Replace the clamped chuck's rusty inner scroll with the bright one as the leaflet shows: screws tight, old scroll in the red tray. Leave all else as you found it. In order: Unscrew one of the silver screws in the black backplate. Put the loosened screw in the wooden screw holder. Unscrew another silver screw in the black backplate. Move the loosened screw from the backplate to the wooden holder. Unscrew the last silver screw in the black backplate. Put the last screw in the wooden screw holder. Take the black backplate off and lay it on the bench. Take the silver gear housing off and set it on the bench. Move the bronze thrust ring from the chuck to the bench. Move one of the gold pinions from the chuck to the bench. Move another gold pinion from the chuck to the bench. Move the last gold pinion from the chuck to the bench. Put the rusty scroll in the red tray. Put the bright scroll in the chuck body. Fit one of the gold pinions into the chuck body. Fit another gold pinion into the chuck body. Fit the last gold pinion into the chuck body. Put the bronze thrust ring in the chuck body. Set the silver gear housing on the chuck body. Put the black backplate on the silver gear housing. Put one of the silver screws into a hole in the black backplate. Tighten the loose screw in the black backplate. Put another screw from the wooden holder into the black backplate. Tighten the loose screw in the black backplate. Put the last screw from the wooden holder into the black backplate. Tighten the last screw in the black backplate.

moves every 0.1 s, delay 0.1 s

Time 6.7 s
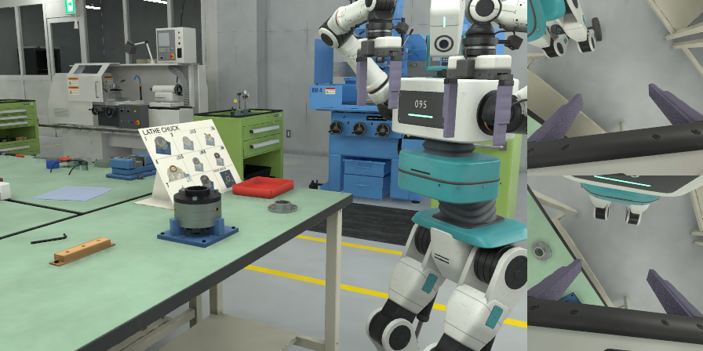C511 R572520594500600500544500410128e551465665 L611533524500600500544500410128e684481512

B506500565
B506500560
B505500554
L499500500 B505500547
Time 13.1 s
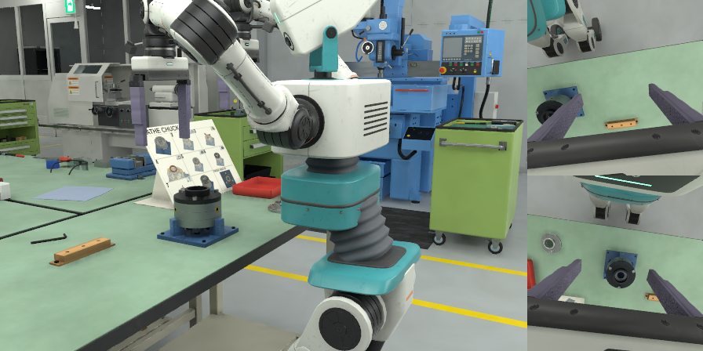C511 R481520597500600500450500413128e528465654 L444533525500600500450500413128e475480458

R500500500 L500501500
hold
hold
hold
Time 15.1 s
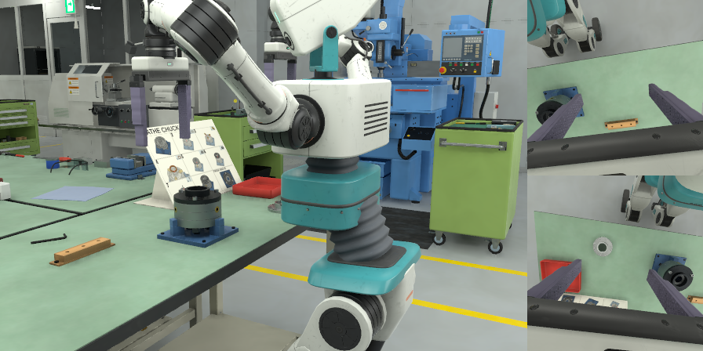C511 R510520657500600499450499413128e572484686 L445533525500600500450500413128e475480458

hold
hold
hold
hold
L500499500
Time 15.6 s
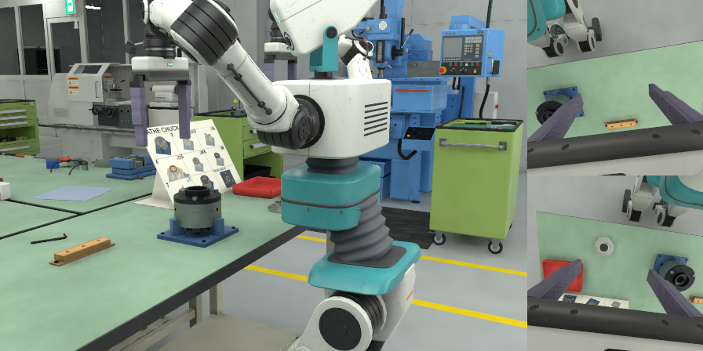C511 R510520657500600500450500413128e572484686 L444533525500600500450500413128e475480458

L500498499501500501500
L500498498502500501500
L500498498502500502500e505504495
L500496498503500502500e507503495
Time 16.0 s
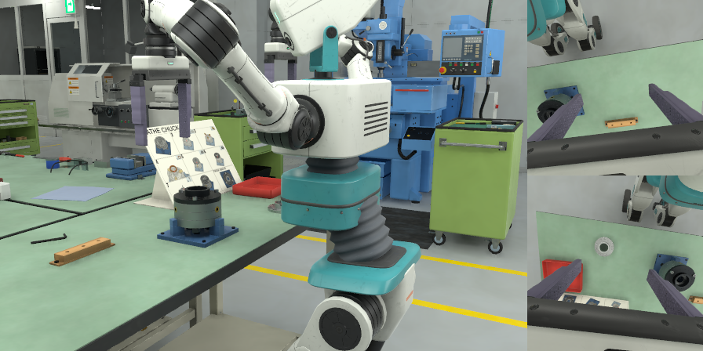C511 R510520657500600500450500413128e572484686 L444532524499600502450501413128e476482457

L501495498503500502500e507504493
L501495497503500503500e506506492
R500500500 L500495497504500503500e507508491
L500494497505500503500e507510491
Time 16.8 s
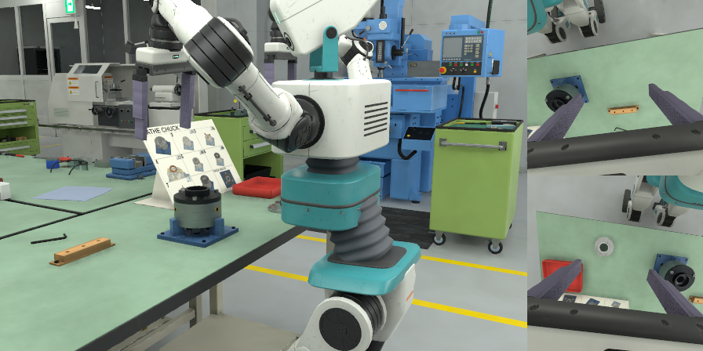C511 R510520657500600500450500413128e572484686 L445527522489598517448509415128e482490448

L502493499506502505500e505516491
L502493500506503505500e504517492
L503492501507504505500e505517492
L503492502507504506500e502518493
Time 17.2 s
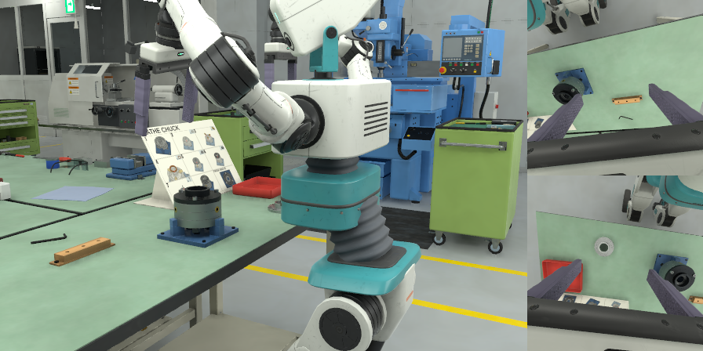C511 R510520657500600500450500413128e572484686 L446524522483595526444512418128e484496445

L503492503507504507500e499519495
L503491505507505507500e499519495
L504491506507506507500
L505490506506506507500
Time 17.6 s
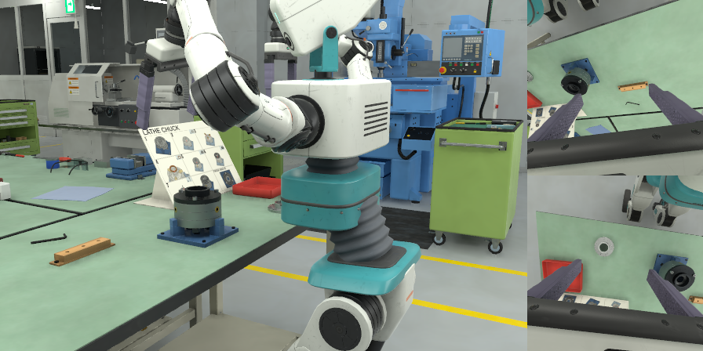C511 R510520657500600500450500413128e572484686 L447520524475589538437515424128e484505443

L505490507506507508500
L505489508506508509500e491517501
L506488509505508509500e488515502
L507489510504508510500e488512503
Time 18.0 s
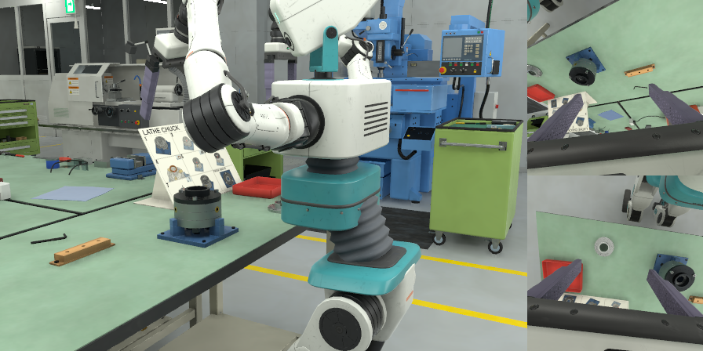C511 R510520657500600500450500413128e572484686 L450515527469581549427513432128e481513442

L507488511504508511500e486511504
L508487510504509511500e485509506
L509487510503509511500e485505506
L510487511502508512500e485502508
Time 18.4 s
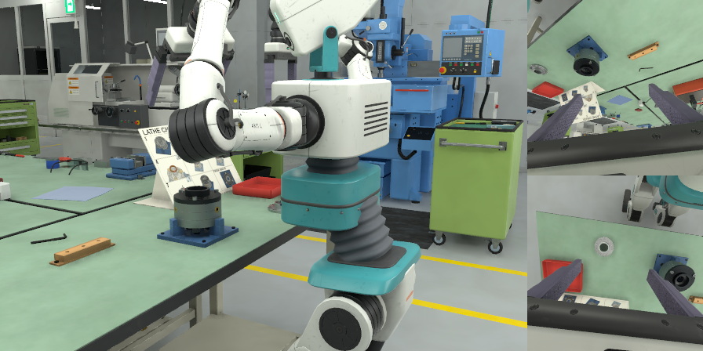C511 R510520657500600500450500413128e572484686 L453510532463573558418503443128e475518444

L510486511501508512500
L511486510501508512500
L511486510500508513500e490496508
L511487510499507513500e491493507
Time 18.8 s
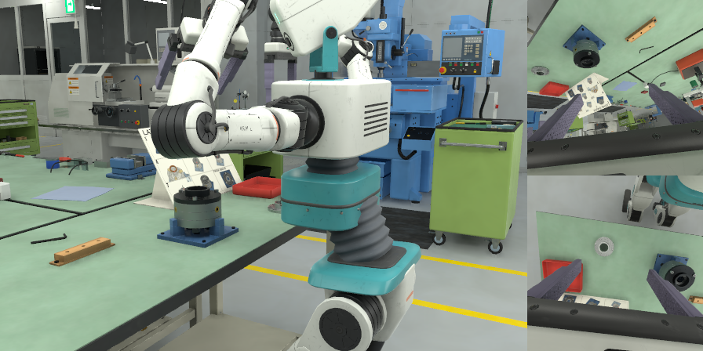C511 R510520657500600500450500413128e572483686 L458503537456563564412485454128e467517449

L503494518497508505500e484486514
L490506531493509493500e471484524
L482517540489508485500e464480534
L482525543487506484500e464483537
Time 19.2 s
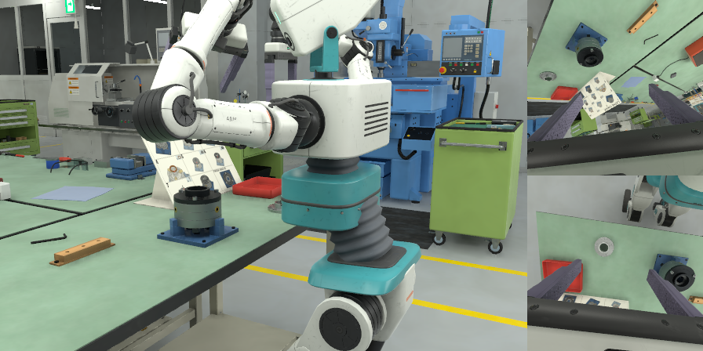C511 R510520657500600500450500413128e572484686 L457504546465569563407484465128e460512454

L485530542487505486500
L488535539487504487500
L490538537487503489500e475495541
L493541535486503491500e479496539
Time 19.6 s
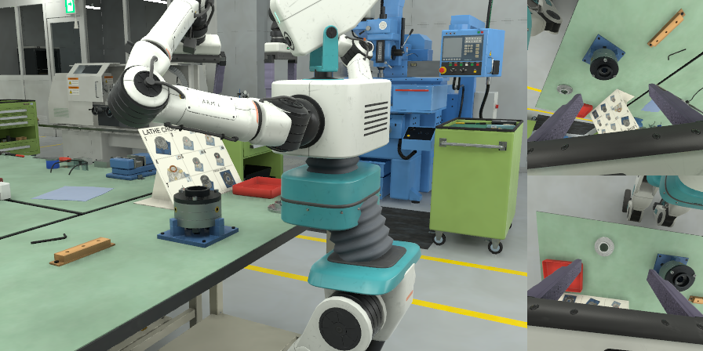C511 R510520657500600500450500413128e572484686 L450520566488588547403500475128e442506477

L496543531486503492500e482499539
L497543527487502493500e485501538
L499543524487502495500e487503536
L501540520488502497500e490503535
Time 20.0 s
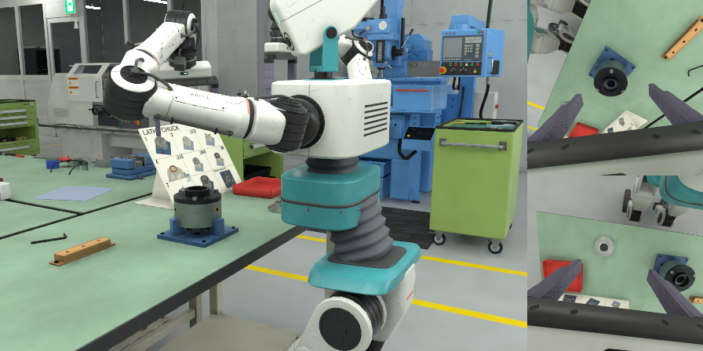C511 R510520657500600500450500413128e572484686 L449538578499596527402505478128e435505494

L503534516489501498500e493501530
L504526513491499499500e497494525
L504521510492499499500e499492522
L502518508493499500500e499495518
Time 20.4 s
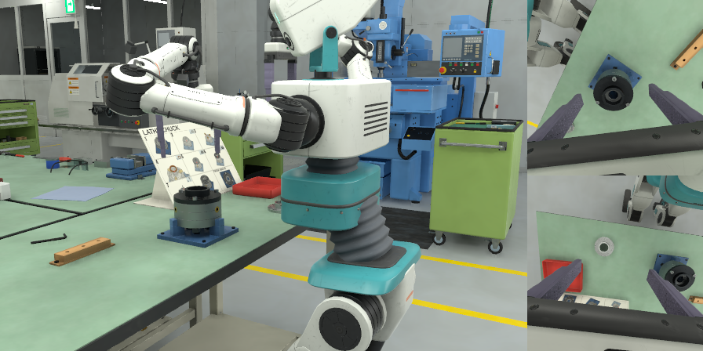C511 R510520657500600500450500413128e572484686 L450550584501599513403504478128e433505504

L501516507494499501500e500495517
L501514505495499501500e501494514
L501511503496499501500e501496511
L500509502496499501500e500498509
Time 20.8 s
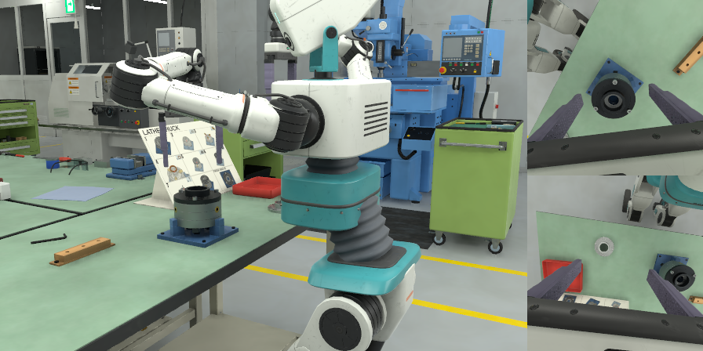C511 R510520657500600500450500413128e572484686 L450557587501600504403502476128e433502511

L500507502e500499506
L500504501499500500500e501498504
L500501501499500500500
hold
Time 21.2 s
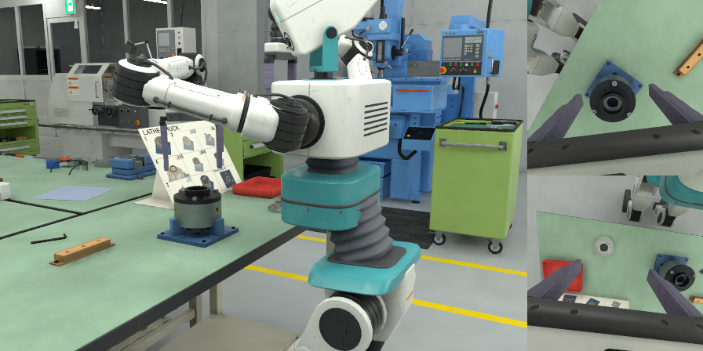C511 R510520657500600500450500413128e572484686 L450559587500600500403500476128e433501514

hold
hold
L500506499500505500460
L500513499500511500460
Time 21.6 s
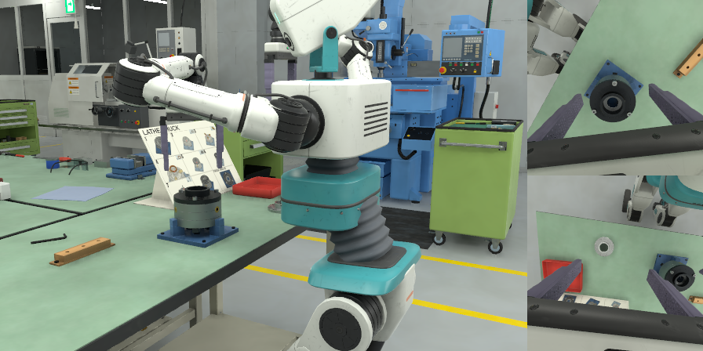C511 R510520657500600500450500413128e572484686 L450559587500600500403500476128e433501515

L500521500501517500460
L500526500501520500500
L500526500500515500460
L500521500500507500460
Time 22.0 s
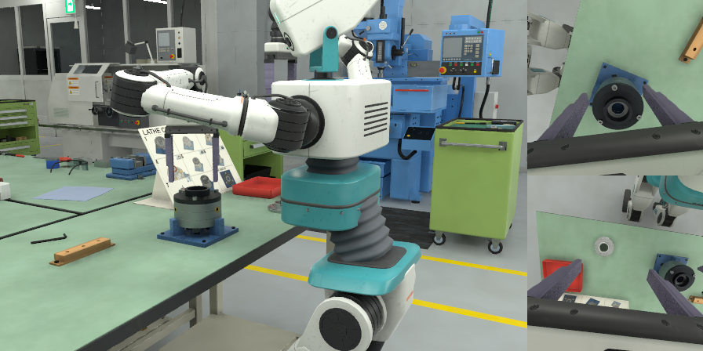C511 R510520657500600500450500413128e572484686 L450569587500600500400500501094e432506514

L501512500500502500460
L500504500500500500460
L500500500500500500472
hold
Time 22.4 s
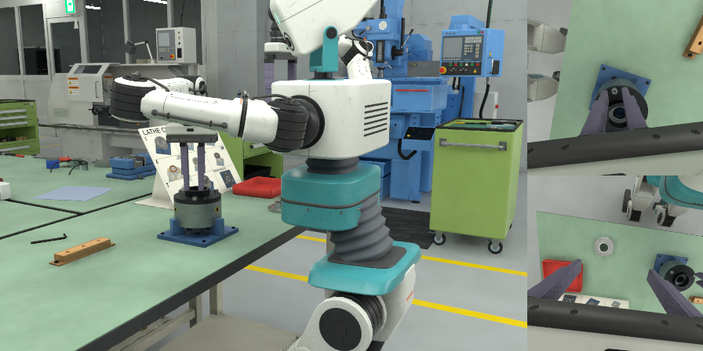C511 R510520657500600500450500413128e572484686 L450573587500600500400500505019e431510515

hold
hold
L500506500500505500500
L501513500500510500500
L501515499500508500500
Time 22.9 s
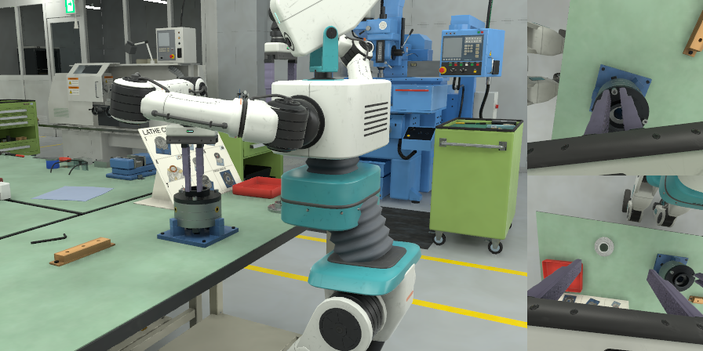C511 R510520657500600500450500413128e572484686 L451576587500600500401500513019e431511515

L500512500
L500508500
L500504500500500500481
L500502500
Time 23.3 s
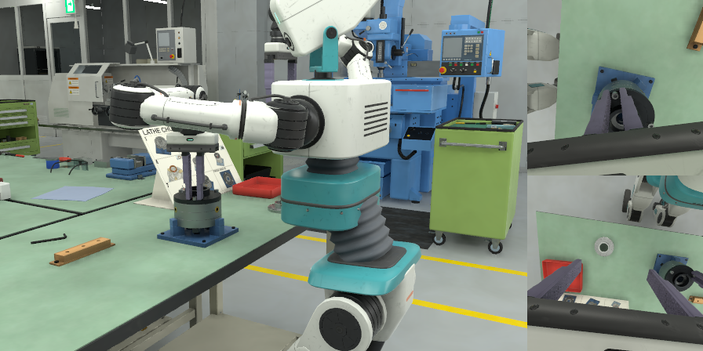C511 R510520657500600500450500413128e572484686 L451580587500600500401500515019e431513515

L500502500
hold
hold
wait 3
L500501500500476500500e501493500
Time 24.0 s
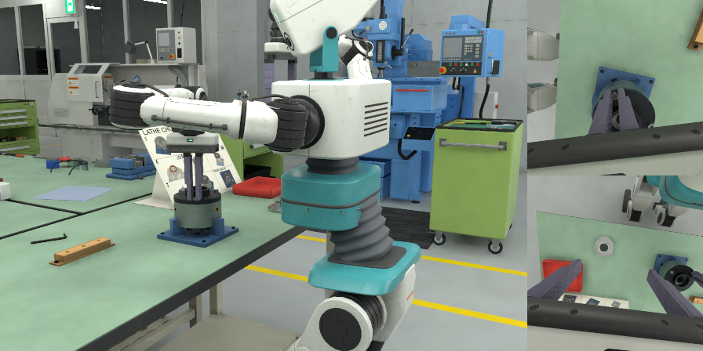C511 R510520657500600500450500413128e572484686 L451580587500600500401500515012e431513515

L500500500500452500500
L500500500500444500500
L499500500500444500500
L499500500500444501500
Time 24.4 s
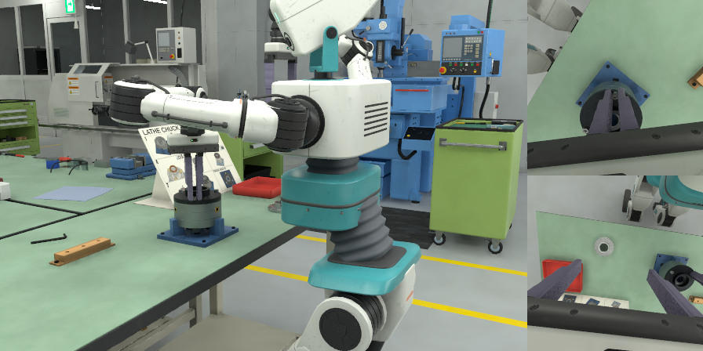C511 R510520657500600500450500413128e572484686 L451580587500600500408500460012e431511514

L499500500500444501500
L499500500500444500500e501492499
L499500499500444500500
R500500500 L499500499500444500500
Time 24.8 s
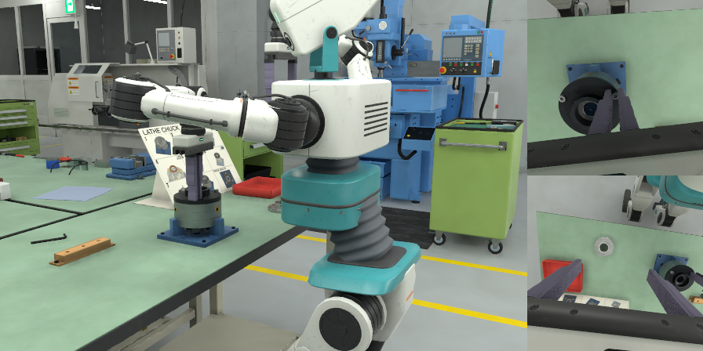C511 R510520657500600500450500413128e572484686 L451580587500600500469500405012e431509515

L498500499500444500500
L499500499500444500500e502492501
L499500498499444501500
L499500498499444501500
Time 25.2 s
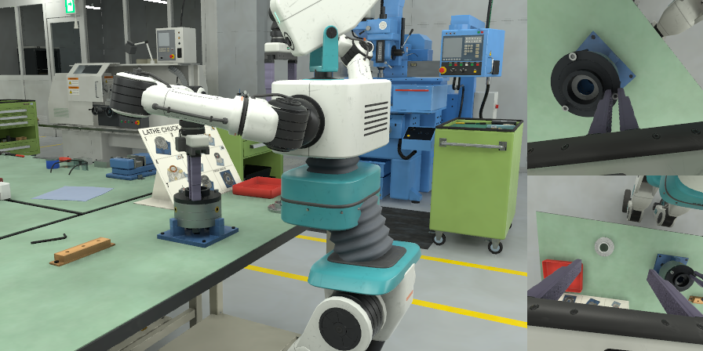C511 R510520657500600500450500413128e572484686 L451580588500600500559500420012e432506515

L499500498499444500500
L499500498500443500500
L499500498500443500500e502492499
L499500498499444500500
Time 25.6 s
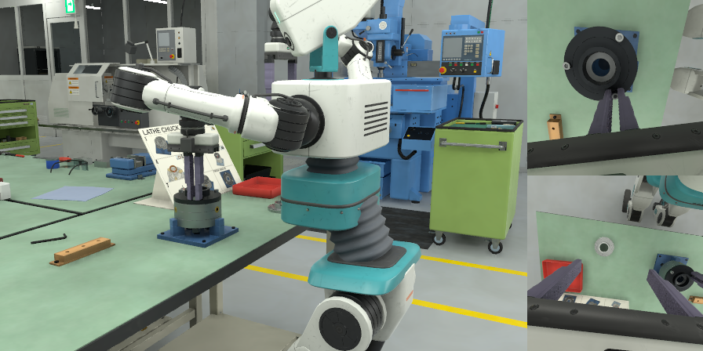C511 R510520657500600500450500413128e572484686 L451580588500600500598500481012e432504515

L500500498499444500500
L500500498499444500500e503490500
L500499498499444500500
L500499498499444500500
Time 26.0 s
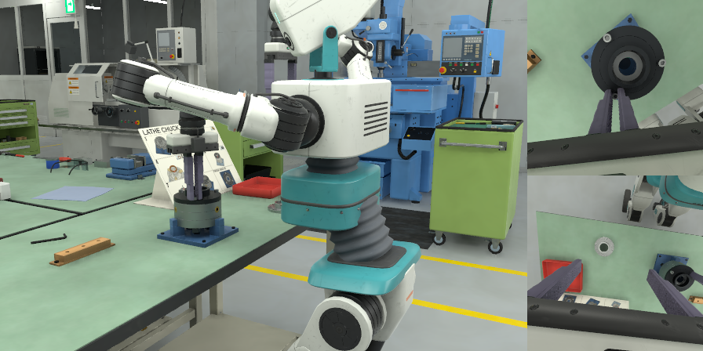C511 R510520657500600500450500413128e572484686 L451580588500600500579500561012e433501515

L500499498499444500500
L501499498499444500500
L501499498500444500500e504488501
L501499499500444500500
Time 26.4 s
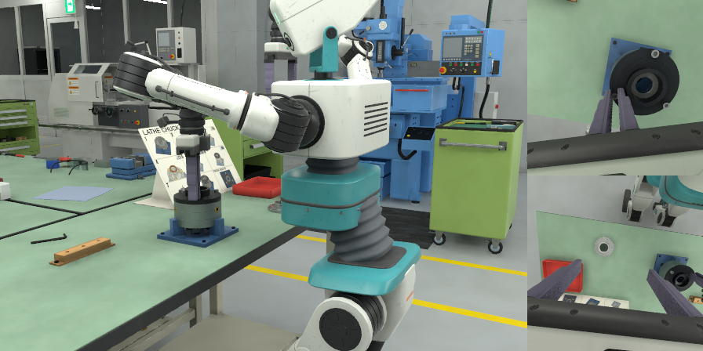C511 R510520657500600500450500413128e572484686 L450580587500600500506500600012e434498515

L501499499499444500500
L501499499499444500500
L501499499500448500510
L500499499500468500505
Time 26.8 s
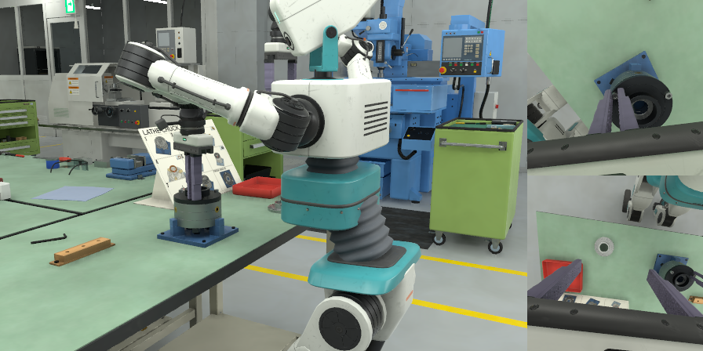C511 R510520657500600500450500413128e572484686 L451580587500600500429500571012e436493516

L500499500500489499500
L500499500
L500500500500500500500
hold
